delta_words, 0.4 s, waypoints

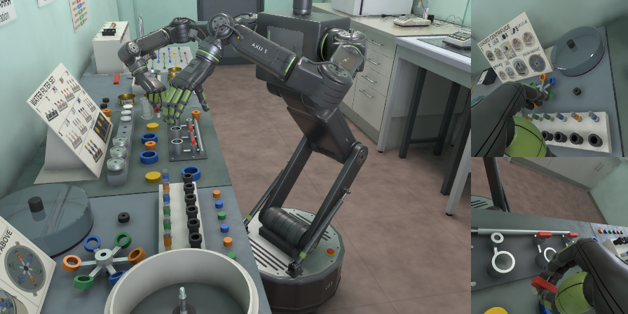R -289 523 1371, -1 100 0, 84 1 -54, 7, tips 14 35 124, 24 57 126, 6 57 125, -10 41 57, -21 41 52. L -121 364 923, 0 100 0, 76 0 65, 96, tips 15 12 123, 21 -106 124, 4 -106 125, -13 -107 122, -28 -104 102. Base. Camera 1409, 0 47 88, 100 -1 0

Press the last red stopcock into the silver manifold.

R right 83 up 6 away 43 ccw 33 close 7t502516495i499491497m499492496r499501500l500501500 L right 0 tipaway 0 B500500500
